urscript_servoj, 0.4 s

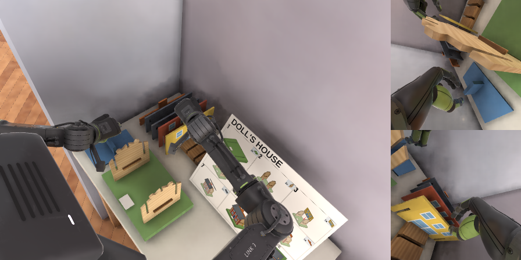R joints 63 25 -71 87 36 -44 -1, 625 -18 916, 52 -8 -85, 47 86 21, 18, tips 15 30 124, 24 63 125, 6 63 125, -10 40 66, -21 39 59. L joints 57 55 -82 120 18 -70 36, 477 231 853, 25 44 -86, -86 51 1, 27, tips 15 -26 125, 24 -67 125, 6 -68 125, -10 -41 66, -22 -39 60. Torso joints 423. Base. Camera 7 -214 1744, 56 16 -81, 36 -93 7
servoj([1.0964, 0.4334, -1.2386, 1.5132, 0.6350, -0.7750, -0.0117]) # right
rq_move(207) # right
set_thumb([0.015, 0.030, 0.124]) # right
set_index([0.024, 0.063, 0.125]) # right
set_middle([0.006, 0.063, 0.125]) # right
set_ring([-0.010, 0.040, 0.066]) # right
set_little([-0.021, 0.039, 0.059]) # right
servoj([0.9925, 0.9568, -1.4306, 2.1027, 0.3176, -1.2268, 0.6249]) # left
rq_move(184) # left
set_thumb([0.015, -0.026, 0.125]) # left
set_index([0.024, -0.067, 0.125]) # left
set_middle([0.006, -0.068, 0.125]) # left
set_ring([-0.010, -0.041, 0.066]) # left
set_little([-0.022, -0.039, 0.060]) # left
set_torso([0.423])
set_base([0.000, 0.000, 0.0000])

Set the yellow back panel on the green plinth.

servoj([1.0537, 0.4189, -1.2457, 1.4681, 0.5979, -0.7232, -0.0150]) # right
rq_move(224) # right
set_thumb([0.015, 0.035, 0.124]) # right
set_index([0.024, 0.058, 0.125]) # right
set_middle([0.006, 0.059, 0.125]) # right
set_little([-0.021, 0.039, 0.060]) # right
set_little([-0.021, -0.039, 0.059]) # left
